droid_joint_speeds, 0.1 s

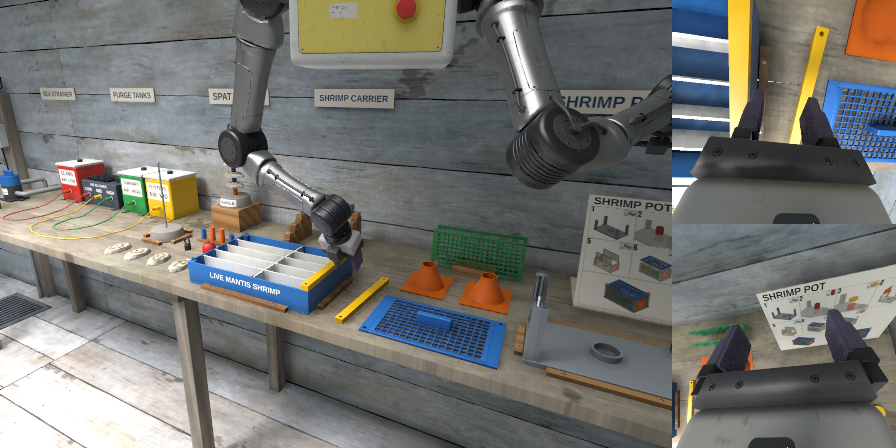R joints -41 6 70 123 71 -62 145, 133 -595 408, 76 -22 -61, -28 -96 -1, 94. L joints 17 23 -121 100 -27 -79 -73, 77 60 105, 48 -16 -86, -31 -95 0, 46. Torso joints 672. Base. Camera -882 -106 532, 93 19 -32, 20 -98 0

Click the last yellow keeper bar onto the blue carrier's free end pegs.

[0.00, 0.01, 0.01, 0.01, 0.00, -0.01, 0.02, 0.00, -0.15, -0.43, 0.01, -0.60, 0.13, 0.11, -0.02, 0.51, -0.008, 0.000, 0.000, 0.00]
